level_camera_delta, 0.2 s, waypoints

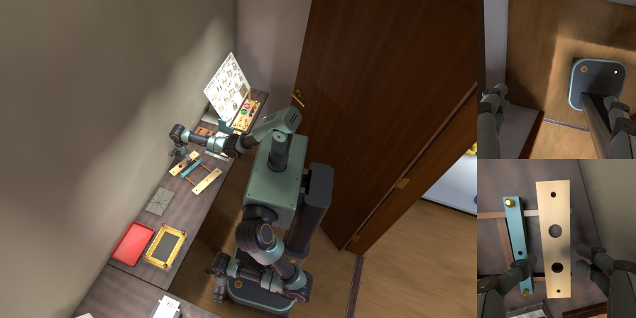R -302 1456 1049, 0 100 0, -76 0 66, 53, tips 0 -35 145, 12 35 147, -12 34 146. L -61 1506 373, -2 100 -9, 23 9 97, 126, tips 0 75 145, 12 -74 147, -12 -74 147. Base. Camera 1513, 1 81 59, 100 -1 0

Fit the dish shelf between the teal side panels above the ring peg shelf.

R500509500500500500501t500500500i500500500m500501500 L500500500 B500500500
